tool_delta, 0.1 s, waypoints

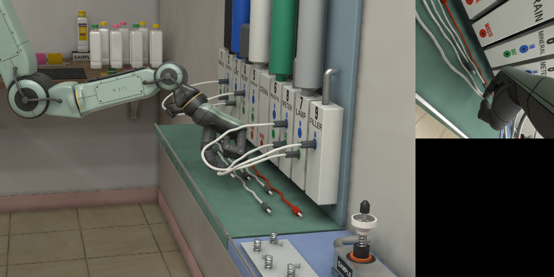R 58 505 1553, 10 86 -49, 97 2 23, 0, tips 22 44 130, 25 63 132, 8 53 79, -13 50 70. Camera 552, 0 26 96, 100 -2 0

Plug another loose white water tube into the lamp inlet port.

R510504476495497487500t501506497i501495497m500500501r500500500
